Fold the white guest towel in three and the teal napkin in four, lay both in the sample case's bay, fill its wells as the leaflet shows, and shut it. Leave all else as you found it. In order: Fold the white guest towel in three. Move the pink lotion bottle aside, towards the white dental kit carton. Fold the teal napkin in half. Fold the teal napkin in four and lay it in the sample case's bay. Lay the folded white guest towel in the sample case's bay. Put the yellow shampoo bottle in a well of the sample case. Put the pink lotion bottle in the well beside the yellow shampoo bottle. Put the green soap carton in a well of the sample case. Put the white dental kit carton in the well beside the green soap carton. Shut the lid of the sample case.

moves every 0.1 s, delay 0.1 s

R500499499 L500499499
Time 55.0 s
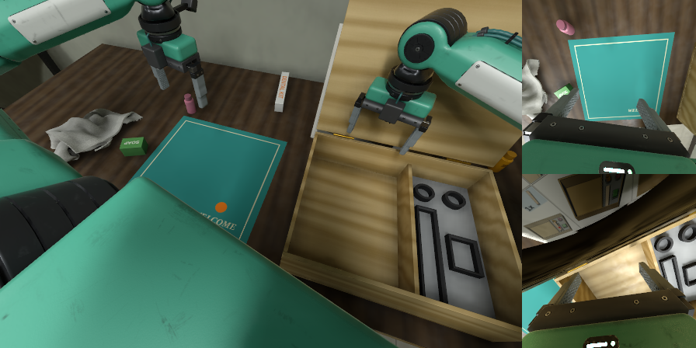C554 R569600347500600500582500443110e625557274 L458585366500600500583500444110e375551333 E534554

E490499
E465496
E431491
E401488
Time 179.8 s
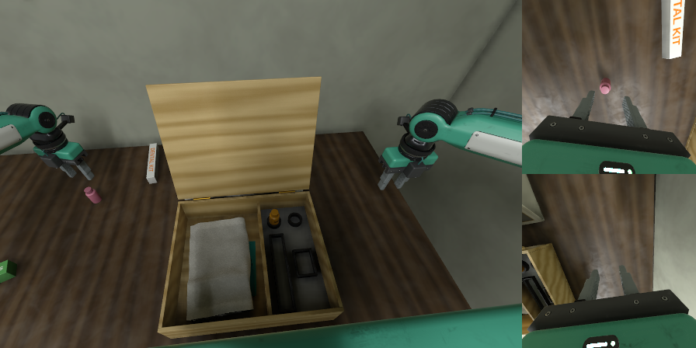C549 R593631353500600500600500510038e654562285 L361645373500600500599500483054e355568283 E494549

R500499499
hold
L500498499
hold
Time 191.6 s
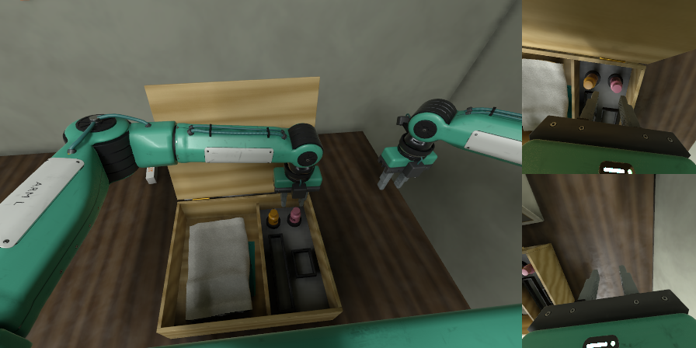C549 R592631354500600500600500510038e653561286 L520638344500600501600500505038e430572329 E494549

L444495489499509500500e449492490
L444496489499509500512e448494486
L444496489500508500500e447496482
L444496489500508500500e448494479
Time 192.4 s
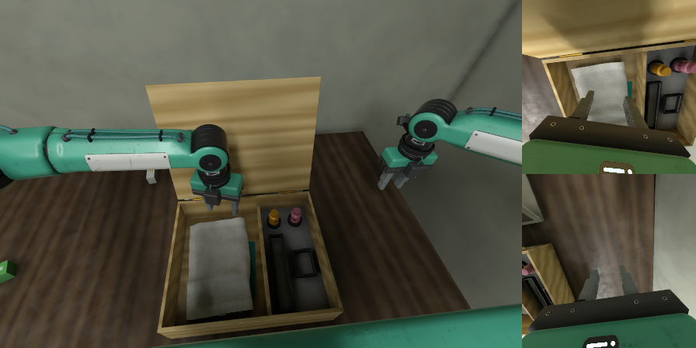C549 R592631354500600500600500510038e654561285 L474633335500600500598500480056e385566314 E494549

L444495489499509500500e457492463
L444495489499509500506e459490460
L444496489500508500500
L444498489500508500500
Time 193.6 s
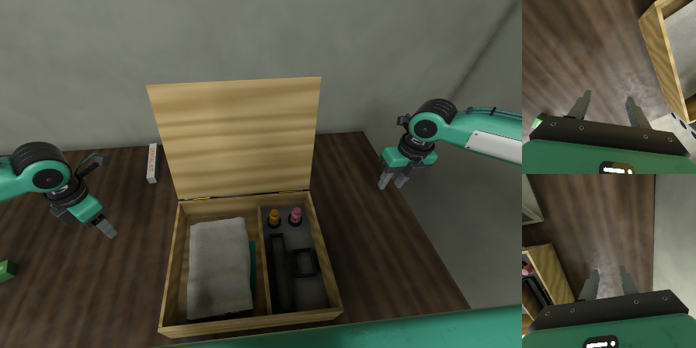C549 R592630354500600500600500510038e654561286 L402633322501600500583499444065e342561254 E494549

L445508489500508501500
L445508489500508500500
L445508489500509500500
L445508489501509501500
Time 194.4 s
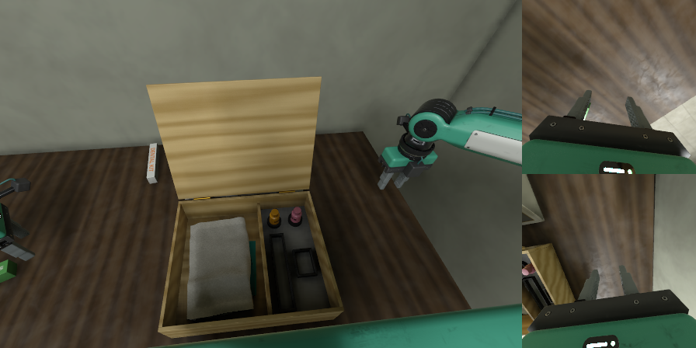C549 R592630354500600500600500510038e654561286 L355641314500600500565500424065e340560227 E494549

L445508489500508500500
L447509489500509501500
L455515490501508501500
L465521492501506501500
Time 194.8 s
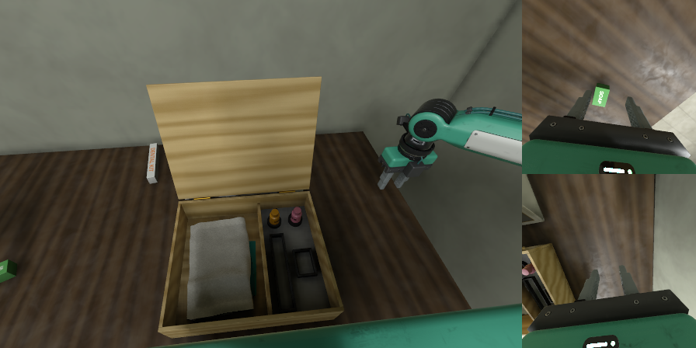C549 R592630354500600500600500510038e654561286 L328645309501600500554499416065e340560223 E494549

L481524496
L494522498
L501513499500500501500
hold
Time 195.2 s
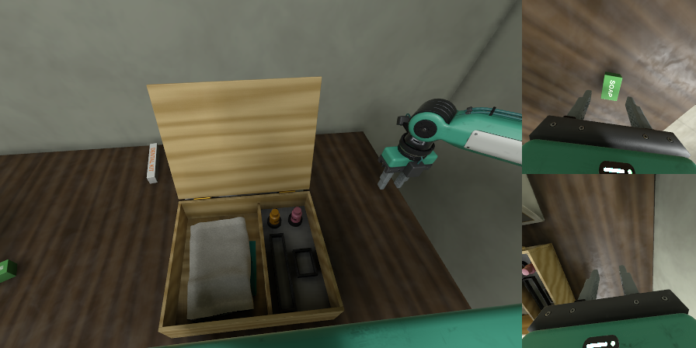C549 R592630354500600500600500510038e655561286 L321654308500600500551500414065e340561226 E494549

hold
hold
hold
hold
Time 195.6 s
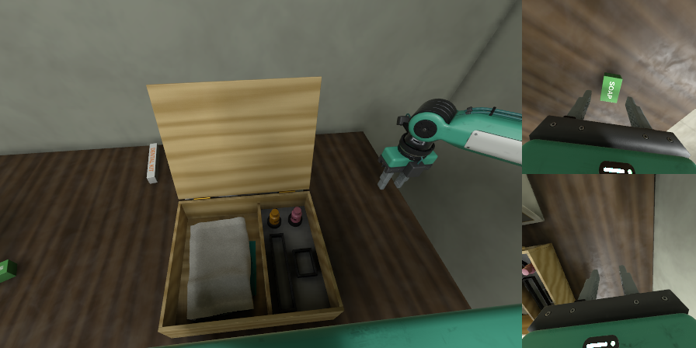C549 R592630354500600500600500510038e654561286 L321656307500600500551500414065e340561226 E494549

L501499500
L503499501
hold
hold
hold
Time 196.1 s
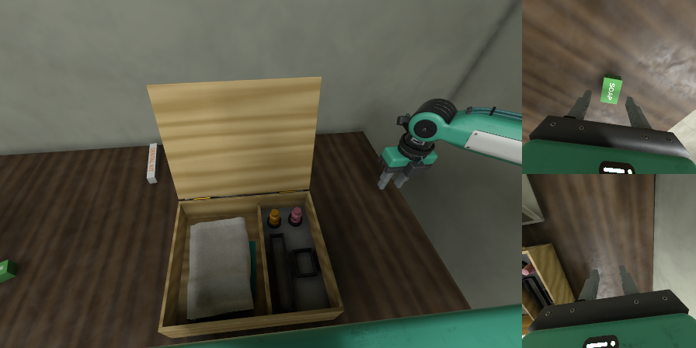C549 R592630354500600500600500510038e654561286 L322656308500600500551500414065e340561227 E494549

L501508497
L502516496
L502521497
L502521498
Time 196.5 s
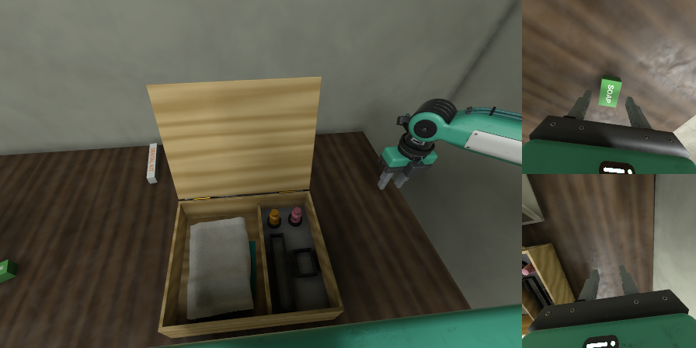C549 R592630354500600500600500510038e654561286 L322662307500600500551500414065e340562229 E494549

L501518499
L501514499
L501507499
L501502499
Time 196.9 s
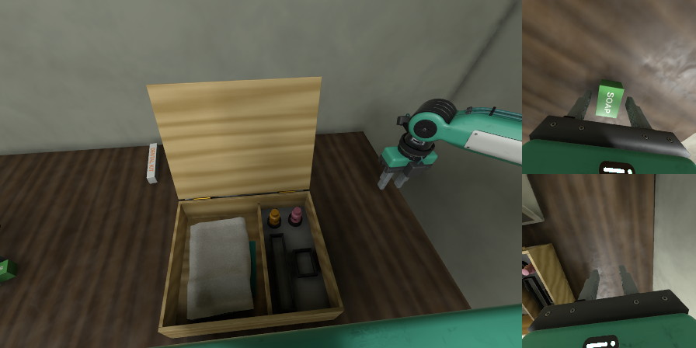C549 R592630354500600500600500510038e654561286 L323668307500600500551500414065e340564231 E494549

hold
L500498499500500500497
L500498499
hold
L501499499500500500497
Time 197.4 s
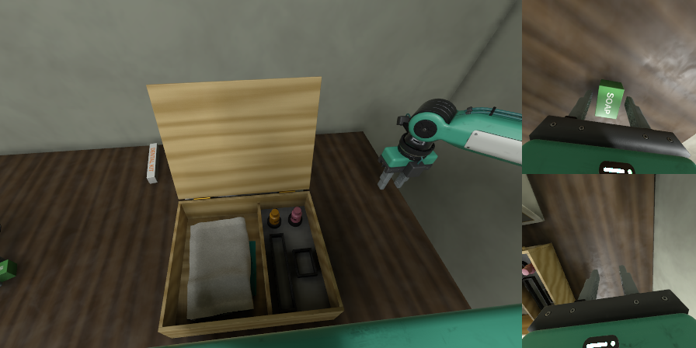C549 R592630354500600500600500510038e654561286 L322668307500600500551500414062e340564231 E494549

hold
L501499499500500500497
hold
L501499500500500500497
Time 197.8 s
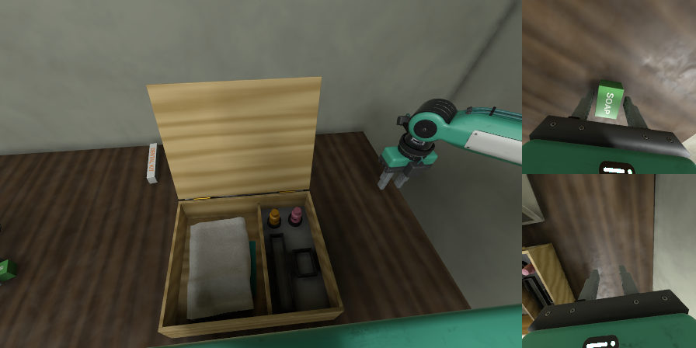C549 R592630354500600500600500510038e654561286 L322668307500600500551500414056e340564231 E494549

hold
L500499499500500500497
hold
L500498499500500500497
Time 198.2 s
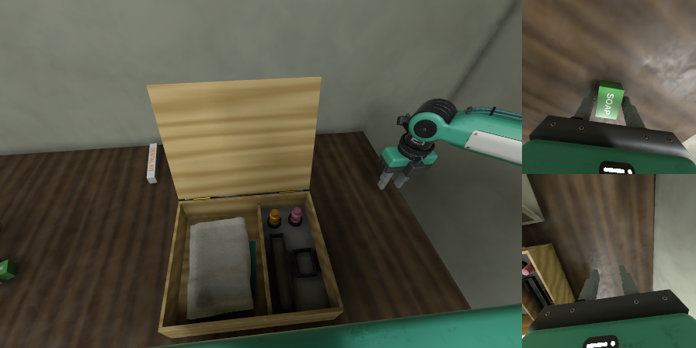C549 R592630354500600500600500510038e654561286 L322668307500600500551500414050e340564232 E494549

hold
L501499499501500500497
hold
L501499499500500501497
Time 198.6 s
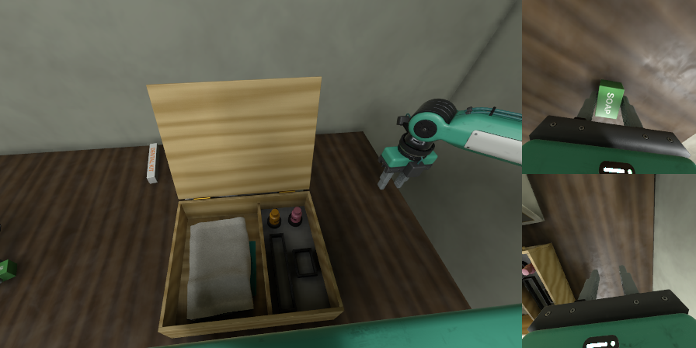C549 R592630354500600500600500510038e654561286 L322668307500600500551500414044e340564231 E494549

hold
L501499500500500500497
hold
hold
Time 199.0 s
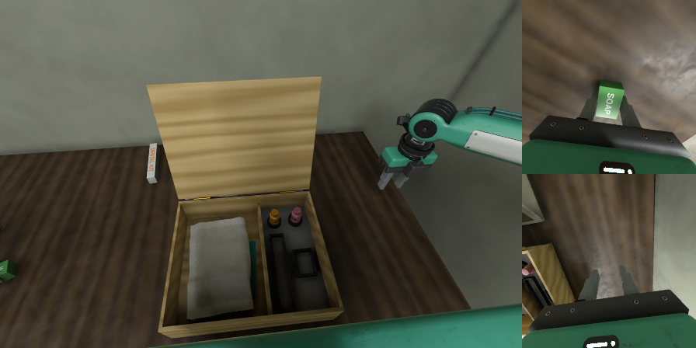C549 R592630354500600500600500510038e654561286 L322668307500600500551500414040e340564231 E494549

L500493499
L500482499
L507471500500499500500
L520465502500497500500
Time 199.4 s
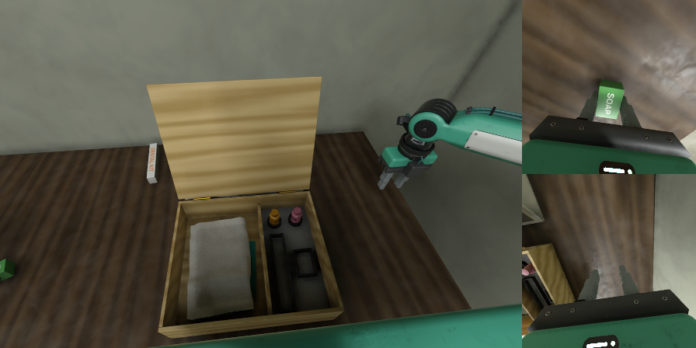C549 R592630354500600500600500510038e655561286 L322665307500600500551500414040e340563230 E494549

L534468505500495500500
L547478507500493499500
L553486508500492499500
L555488508500492500500
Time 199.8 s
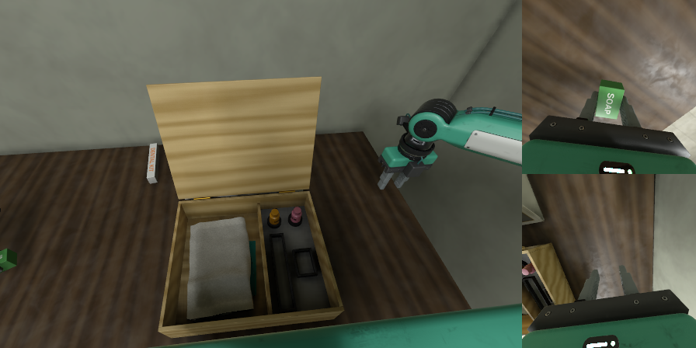C549 R592630354500600500600500510038e654561286 L335653309500600500557500418040e340561225 E494549

L555488507500492500500
L555487507500491499500
L555487507500491499500
L555488508500491500500
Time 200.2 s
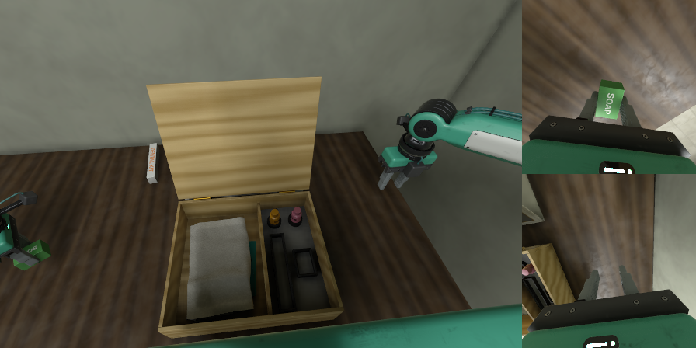C549 R592630354500600500600500510038e654561286 L362647313500600500568501427040e340562230 E494549

L555488508499491500500e500504528
L555487508500492499500e502503531
L555487508500492499500e503503533
L555488507500491499500
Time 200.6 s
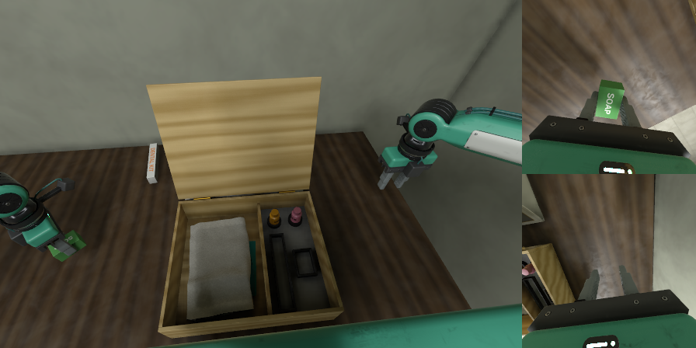C549 R592630354500600500600500510038e654561286 L382643316499600500576501435040e340563239 E494549

L555488507500491500500
L555488506500492500500
L555490505500492500500e513504547
L555491503500491500500
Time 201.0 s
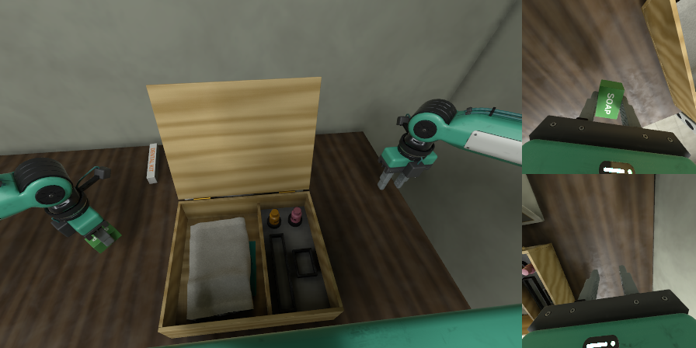C549 R592631354500600500600500510038e654561286 L406638320499600500583501445040e343566255 E494549

L556492502500491500500
L557493500500491499500
L556496498500491499500
L555497496500492500500
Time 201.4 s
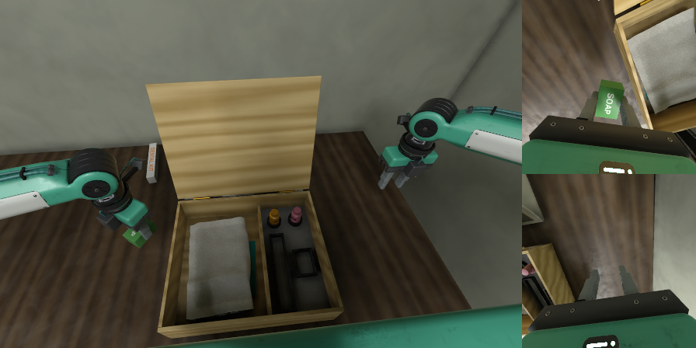C549 R592630354500600500600500510038e654561286 L433635321500600500591500458040e354569281 E494549

L555498495500492500500e535508548
L556499494500491500500e539508547
L556499494500491500500e543509545
L555499493500492499500e547510541
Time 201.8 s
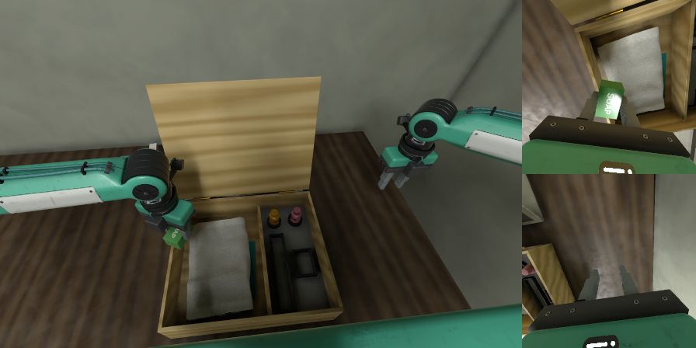C549 R592630354500600500600500510038e654561286 L454635320499600500595501469040e366572297 E494549

L555499493500492499500e549508538
L555499493500491500500
L555499494500491500500
L555500494501491500500
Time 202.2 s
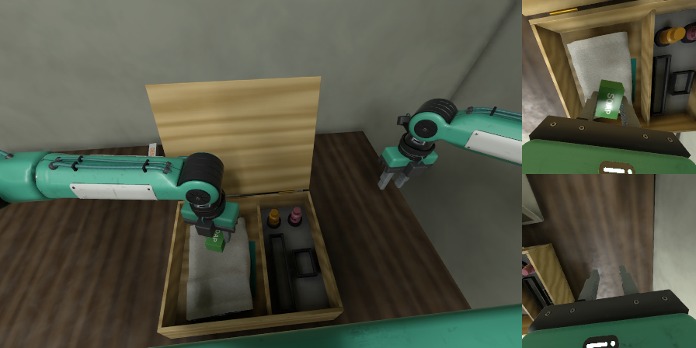C549 R592630354500600500600500510038e654561286 L478634317499600500598501481040e387576314 E494549

L554500494501492499500
L554499493501492499500
L554499493501492500500e557505515
L555499494500491500500e557503512
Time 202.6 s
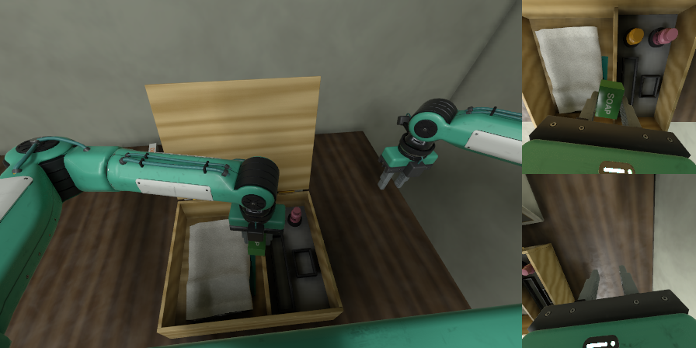C549 R592630354500600500600500510038e654561285 L502635315499600500600501494040e411580324 E494549

L553502494500492499500
L550508494501492499500
L538519496501494499500
L521532497
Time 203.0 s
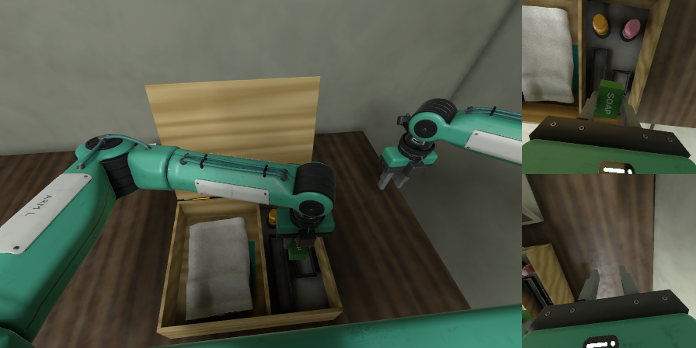C549 R592630354500600500600500510038e653561286 L525636313499600500600501507040e435583327 E494549

L506537499501499499500
L499532499
L498520499e500508497
L499508499
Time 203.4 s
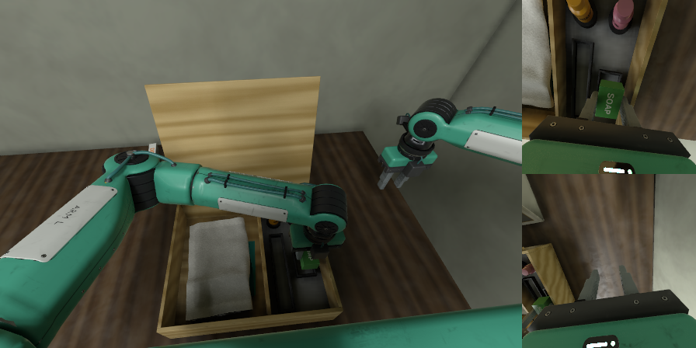C549 R592630354500600500600500510038e653561286 L531651313500600500600500510040e441591325 E494549

hold
hold
hold
hold
hold
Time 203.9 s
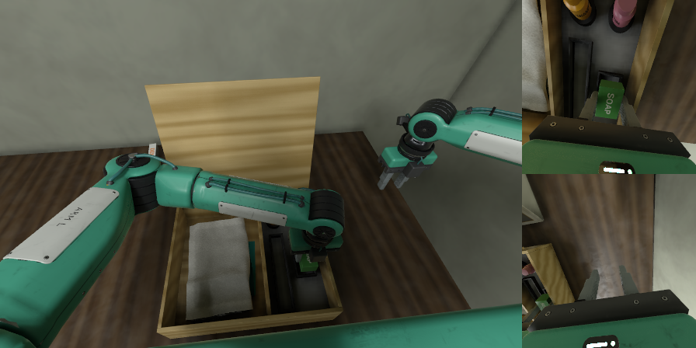C549 R592631354500600500600500510038e653561286 L531653313500600500600500510040e441591325 E494549

L498498499
L497498499
hold
hold
hold
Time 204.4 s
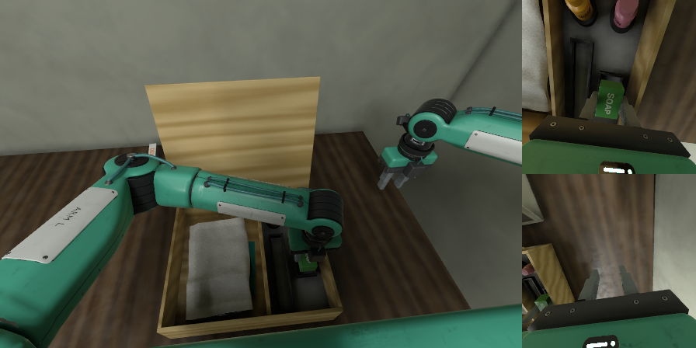C549 R592631354500600500600500510038e653561286 L531653313500600500600500510040e440591325 E494549

L499504500
L499509500500499500500
L499511500
L500510499
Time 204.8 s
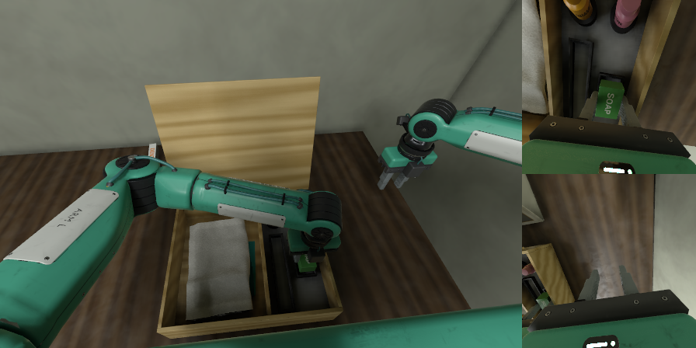C549 R592631354500600500600500510038e653561286 L531655313500600500599500511040e440592324 E494549

L500509499
L499508499
L499507499
L499506499
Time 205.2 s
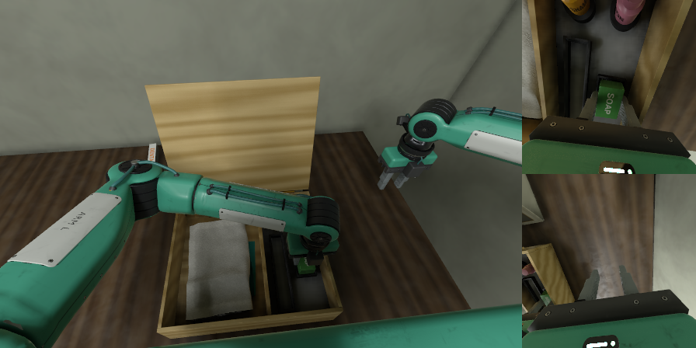C549 R592631354500600500600500510038e653561286 L531660313500600500599500511040e440595323 E494549

L499503499
hold
hold
L499500499500500500508
hold
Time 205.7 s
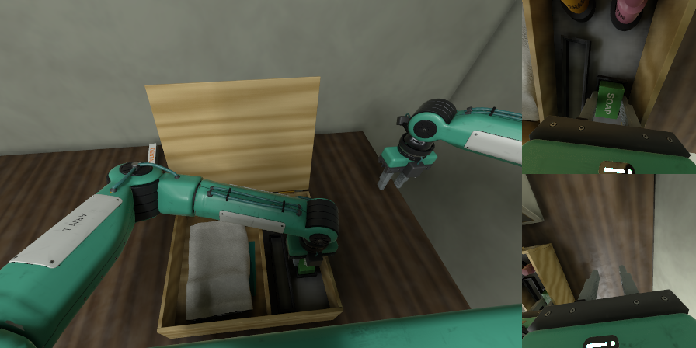C549 R592631354500600500600500510038e653561286 L531661313500600500599500511040e440596323 E494549

hold
L500499499
L500493499
L499483499
